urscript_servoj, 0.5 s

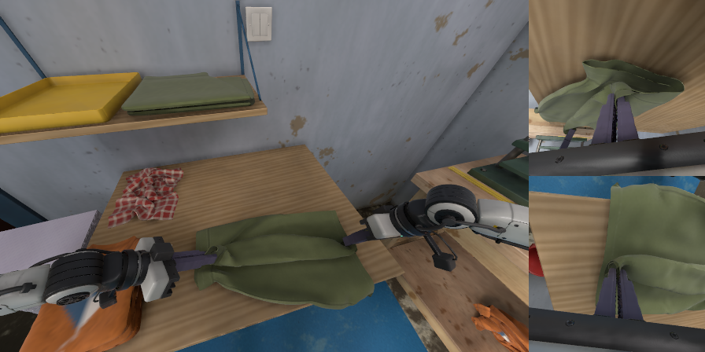R joints 41 83 -61 128 -105 56 40, 375 -282 883, 25 27 -93, -12 96 25, 5. L joints 73 72 -110 132 50 -23 -156, 368 120 882, 34 -63 -70, 81 57 -13, 4. Torso joints 400. Base. Head -6 43. Camera 153 -8 1374, 73 -7 -68, -10 -100 0
servoj([0.7215, 1.4572, -1.0658, 2.2423, -1.8372, 0.9830, 0.6942]) # right
rq_move(246) # right
servoj([1.2683, 1.2506, -1.9141, 2.3042, 0.8670, -0.3946, -2.7290]) # left
rq_move(248) # left
set_torso([0.400])
set_base([0.000, 0.000, 0.0000])
set_head([-0.0989, 0.7499])

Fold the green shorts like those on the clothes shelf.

servoj([0.7182, 1.4621, -1.0663, 2.2409, -1.8281, 0.9713, 0.6867]) # right
rq_move(200) # right
servoj([1.2575, 1.2538, -1.9082, 2.3073, 0.8433, -0.3921, -2.7168]) # left
rq_move(220) # left
